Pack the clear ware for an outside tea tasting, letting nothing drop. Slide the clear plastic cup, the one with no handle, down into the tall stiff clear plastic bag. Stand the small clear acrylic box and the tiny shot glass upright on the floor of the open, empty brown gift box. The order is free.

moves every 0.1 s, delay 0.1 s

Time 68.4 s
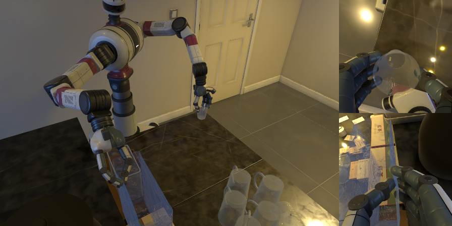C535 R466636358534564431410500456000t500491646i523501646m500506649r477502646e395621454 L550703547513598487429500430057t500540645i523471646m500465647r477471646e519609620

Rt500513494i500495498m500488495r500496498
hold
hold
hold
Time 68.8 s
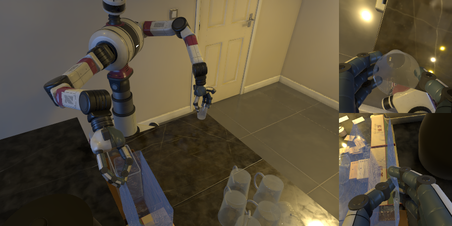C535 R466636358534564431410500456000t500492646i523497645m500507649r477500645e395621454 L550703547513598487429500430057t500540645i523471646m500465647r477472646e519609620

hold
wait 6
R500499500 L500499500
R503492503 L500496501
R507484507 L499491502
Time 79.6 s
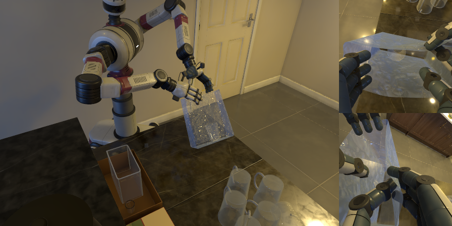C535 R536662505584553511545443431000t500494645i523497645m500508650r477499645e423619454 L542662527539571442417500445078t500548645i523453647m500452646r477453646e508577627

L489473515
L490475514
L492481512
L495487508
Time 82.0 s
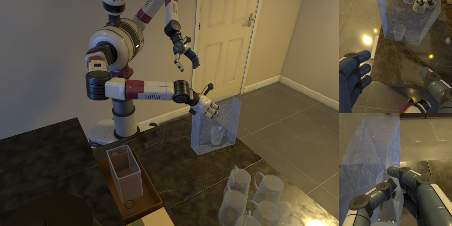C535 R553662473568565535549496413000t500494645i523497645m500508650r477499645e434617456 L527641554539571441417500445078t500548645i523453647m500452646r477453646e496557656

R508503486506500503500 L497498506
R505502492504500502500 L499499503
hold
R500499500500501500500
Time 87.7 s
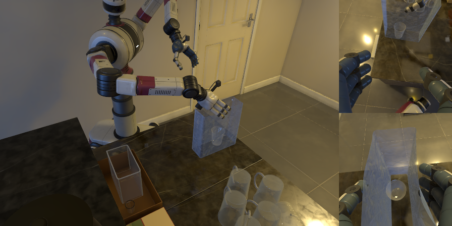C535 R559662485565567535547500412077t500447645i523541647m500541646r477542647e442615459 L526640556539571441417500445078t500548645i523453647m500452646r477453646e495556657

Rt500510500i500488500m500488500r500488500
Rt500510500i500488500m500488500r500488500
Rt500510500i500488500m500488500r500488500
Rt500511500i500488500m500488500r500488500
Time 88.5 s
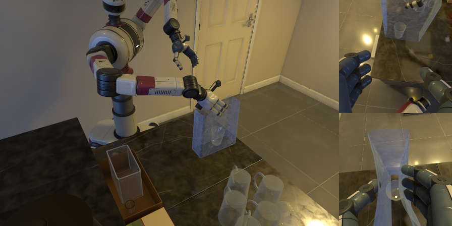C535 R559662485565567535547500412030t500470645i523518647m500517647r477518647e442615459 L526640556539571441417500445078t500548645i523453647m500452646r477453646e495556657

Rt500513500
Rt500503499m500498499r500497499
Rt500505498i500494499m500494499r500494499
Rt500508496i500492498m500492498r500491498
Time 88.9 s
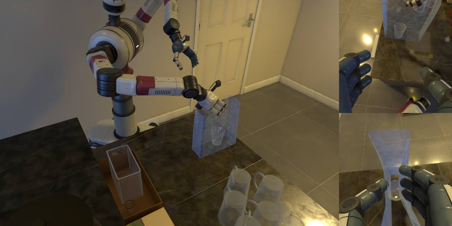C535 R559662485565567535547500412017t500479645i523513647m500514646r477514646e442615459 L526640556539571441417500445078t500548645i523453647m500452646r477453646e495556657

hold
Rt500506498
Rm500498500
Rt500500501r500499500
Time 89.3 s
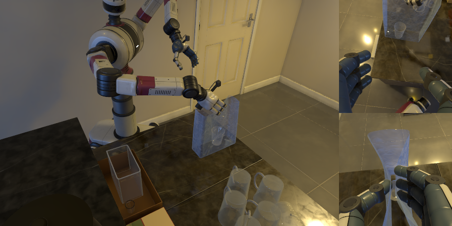C535 R559662485565567535547500412003t500487642i523507645m500507645r477507645e442615459 L526640556539571441417500445078t500548645i523453647m500452646r477453646e495556657

Rt500498502i500500501m500500501r500500501
Rt500501500i500499500m500499500r500498500
Rt500504499i500497499m500497499r500497499
Rr500496499
Rm500497499
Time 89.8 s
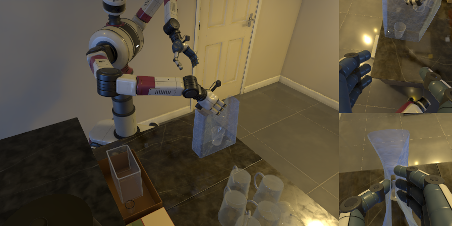C535 R559662485565567535547500412002t500487643i523506645m500506645r477505645e442615459 L526640556539571441417500445078t500548645i523453647m500452646r477453646e495556657

Rt500504499i500498500
hold
Rm500496499
Rt500504499i500498500r500498500
Rt500505498
Rm500495499r500498499
Ri500498499r500498499
R500495500
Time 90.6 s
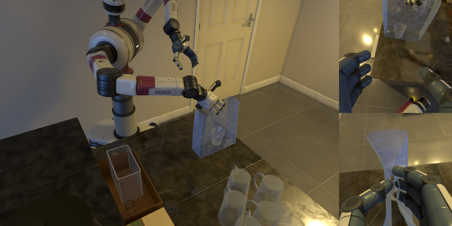C535 R559662485565567535547500412002t500487643i523503645m500507646r477503645e442615459 L526640556539571441417500445078t500548645i523453647m500452646r477453646e495556657

R501486499
R501475499
R501466498
R499461496499502500500
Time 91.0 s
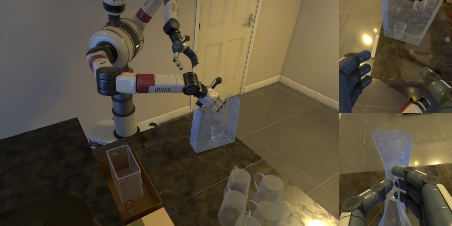C535 R559655484565567535547500412002t500487643i523503645m500507647r477503645e442611460 L526640556539571441417500445078t500548645i523453647m500452646r477453646e495556657

R497459492499503500500
R491461486500505500500
R484464479500508500500
R477471472499511500500
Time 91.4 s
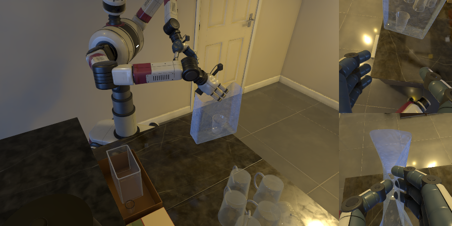C535 R557638480567567531542500409002t500488643i523503645m500507647r477503645e437605459 L526640556538571441417500445078t500548645i523453647m500452646r477453646e496556657

R472479468498513500500
R469486465498515500500
R467488463499515500500
R467489462499515501500m500494498
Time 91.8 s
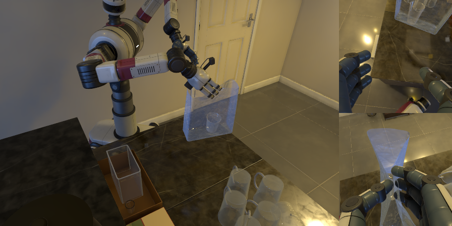C535 R544630466572567515523497403002t500488643i523503645m500507647r477503645e422605456 L526640556538571441417500445078t500548645i523453647m500452646r477453646e496556657

R467489463498516501500
R467490463498516500500
R467490463499516500500
R468490462499516501500
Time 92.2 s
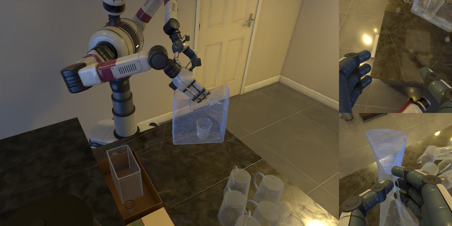C535 R530625449574567497500496400001t500488643i523503645m500507647r477503645e410609454 L526640556538571441417499445078t500548645i523453647m500452646r477453646e496556657

R468489462498516501500
R469490462498515500500
R471491462498515500500r500498499
R473493460498516501500
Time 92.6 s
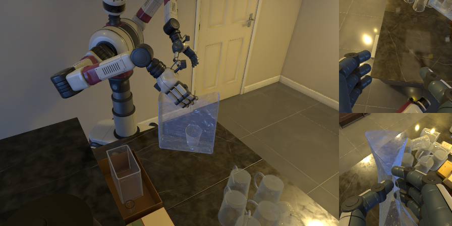C535 R516621433571567480478494403001t500488642i523503645m500507647r477503645e402614454 L526640556538571441417500445078t500548645i523453647m500452646r477453646e496556657

R476494459498516501500
R479496460499515500500
R481497459499514500500
R483499459498514501500
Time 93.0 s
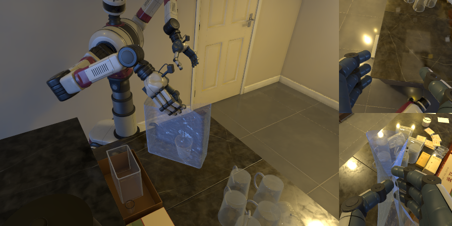C535 R506619416565567464457493410001t500488642i523503645m500507647r477502645e399616454 L526640556538571441417500445078t500548645i523453647m500452646r477453646e496556657

R485500459498514501500
R487500460498514500500
R488501460498513500500
R489502459498513500500
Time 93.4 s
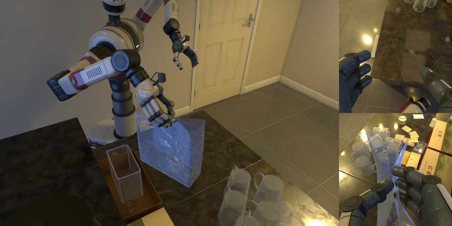C535 R499618398556566450440491420001t500488642i523503645m500507647r477502645e400615454 L526640556539571441417500445078t500548645i523453647m500452646r477453646e496556657

R490502459498513500500
R491502460498513500500
R490502460498513500500
R490502460498513500500
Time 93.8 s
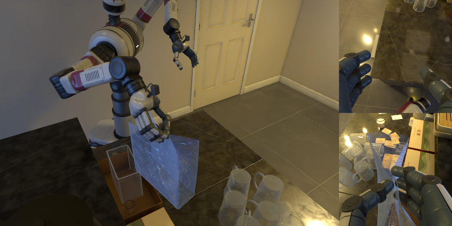C535 R494619381546566440427490433001t500488642i523503645m500507647r477502645e405611454 L526640556539571441417500445078t500548645i523453647m500452646r477453646e495556657

R490502459498513501500
R490502460498513500500
R490504462498512500500
R488507466498510500500i500499500
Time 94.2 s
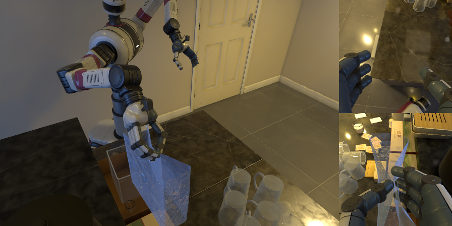C535 R489621364534565432415489448001t500488642i523502645m500507647r477502645e414606455 L526640556539571441417500445078t500548645i523453647m500452646r477453646e495556657

R487511473499507500500
R485515480499504500500
R486517486499502500500
R487516490
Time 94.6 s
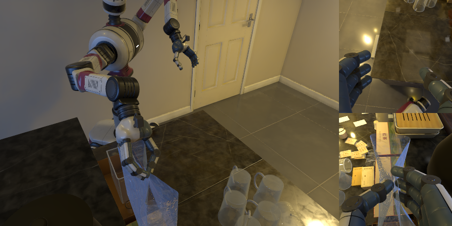C535 R482626353527564428411488456001t500488642i523502645m500507647r477502645e417607455 L526640556539571441417500445078t500548645i523453647m500452646r477453646e495556657

R489513493
R493509496
R497504499
hold
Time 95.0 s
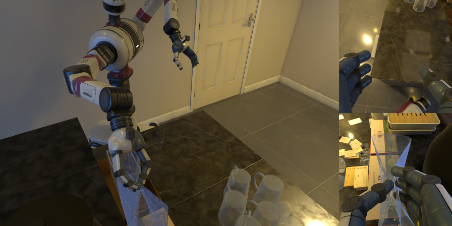C535 R478631350527564428411488456001t500488642i523502645m500507647r477502645e415609454 L526640556539571441417500445078t500548645i523453647m500452646r477453646e495556657

hold
hold
hold
R501504498500501500500
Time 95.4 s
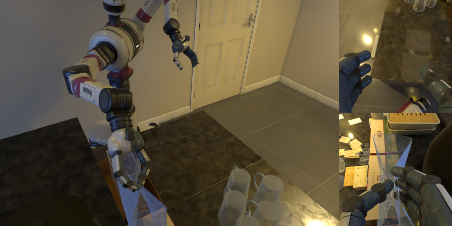C535 R478631350527564428411488456001t500488642i523502645m500507647r477502645e415609454 L526640556539571441417500445078t500548645i523453647m500452646r477453646e495556657

R501508496
R501510495
R501509495501500499500
R503508498502500497500
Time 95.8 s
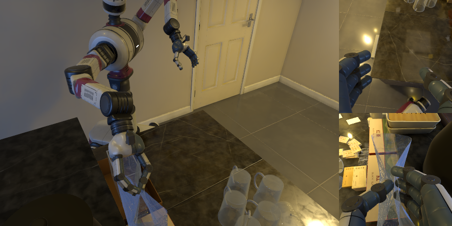C535 R479634349526564428411488457001t500488642i523502645m500507647r477502645e417610454 L526640556539571441417500445078t500548645i523453647m500452646r477453646e495556657

R504506500502500496500
R505505502502500496500
R504504502502500496500t500505499
R503502501502500497500
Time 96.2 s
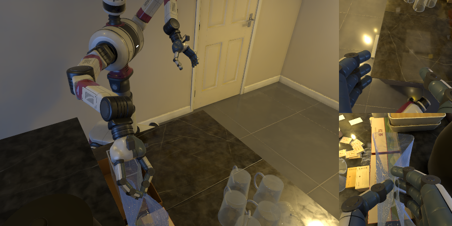C535 R481636349530564429410494457001t500488643i523502645m500507647r477502645e417610454 L526640556539571441417500445078t500548645i523453647m500452646r477453646e495556657

Ri500499500
Rm500493497r500498500
hold
R499500500t500505498i500498500
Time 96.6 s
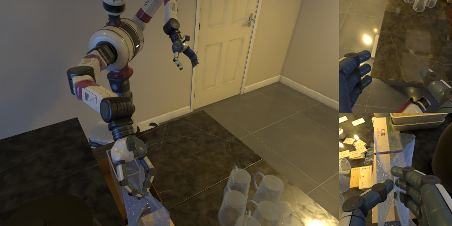C535 R481637349531565430410496457001t500489643i523502645m500507647r477502645e418610454 L526640556539571441417500445078t500548645i523453647m500452646r477453646e495556657

hold
hold
Rm500492497
hold
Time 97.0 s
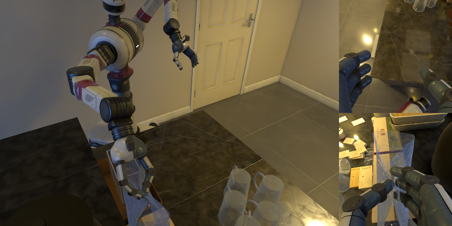C535 R481637349531565430410496457001t500489643i523501645m500507647r477501645e417610454 L526640556539571441417500445078t500548645i523453647m500452646r477453646e495556657

hold
Rr500498499
Rt500506498
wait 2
Rt500504499i500500499m500494498r500500501
Rt500489503i500517504m500511502r500517505
Rt500467504i500536505m500535502r500538505
Rt500459503i500550502m500543501r500552501
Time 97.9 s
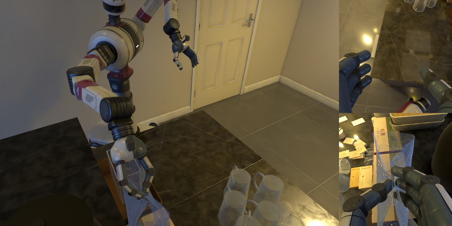C535 R481637349531565430410496457008t500485645i523509647m500511648r477509648e418610454 L526640556539571441417500445078t500548645i523453647m500452646r477453646e495556657

Rt500465500i500538499m500540497r500540498
Rt500474497
Ri500513497m500513497r500511497
Ri500507498
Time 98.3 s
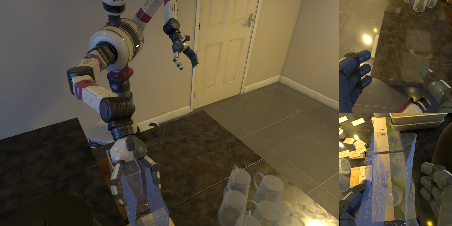C535 R481637349531565430410496457091t500446646i523552648m500555647r477554648e418610454 L526640556539571441417500445078t500548645i523453647m500452646r477453646e495556657

hold
hold
Rt500499500
hold
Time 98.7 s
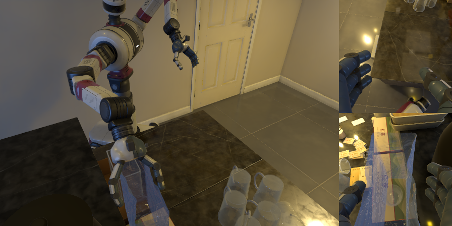C535 R481637349531565430410496457099t500441645i523558647m500558647r477558646e418610454 L526640556539571441417500445078t500548645i523453647m500452646r477453646e495556657

R499499502
R496495508
R492490515
R489486522
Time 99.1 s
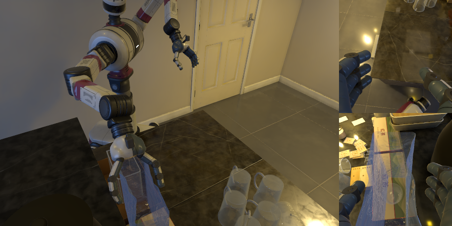C535 R479635352531565430410496457100t500440645i523558647m500558646r477558646e412611454 L526640556538571441417500445078t500548645i523453647m500452646r477453646e495556657

R488484527
R488484531
R489483534
R490483536
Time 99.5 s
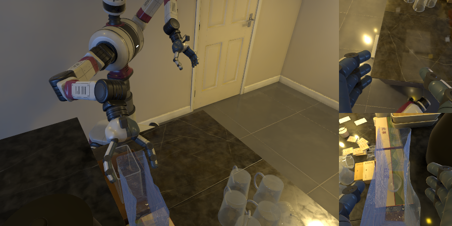C535 R475628365531564430410496457100t500440645i523558647m500558646r477558646e399617454 L526640556538571441417500445078t500548645i523453647m500452646r477453646e496556657

R491483539
R493484539
R494487536
R496491528
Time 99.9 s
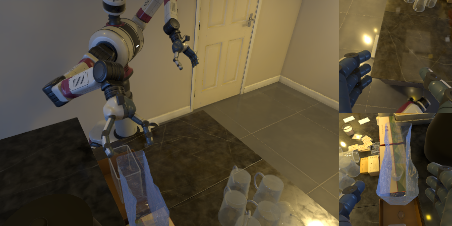C535 R472621381531564430410496457100t500440645i523558647m500558646r477558646e393623455 L526640556538571441417500445078t500548645i523453647m500452646r477453646e495556657

R498494518
R500497508
hold
hold
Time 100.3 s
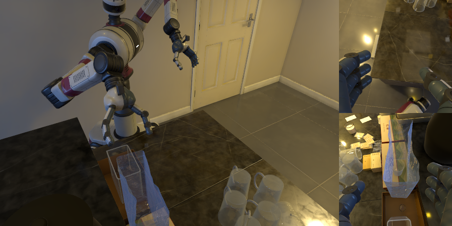C535 R471619386531564430410496457100t500440645i523558647m500558646r477558646e392624455 L526640556539571441417500445078t500548645i523453647m500452646r477453646e495556657

hold
hold
hold
hold
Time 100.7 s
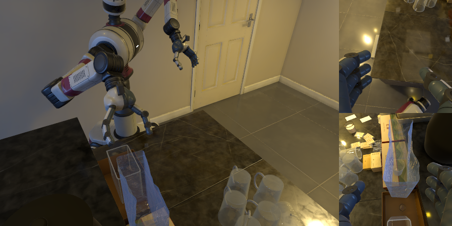C535 R471619386531565430410496456100t500440645i523558647m500558646r477558646e392624455 L526640556539571441417500445078t500548645i523453647m500452646r477453646e495556657

hold
hold
hold
hold
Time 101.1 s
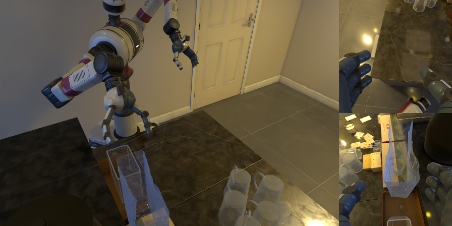C535 R471619386531565430410496456100t500440645i523558647m500558646r477558646e392624455 L526640556539571441417500445078t500548645i523453647m500452646r477453646e495556657

done
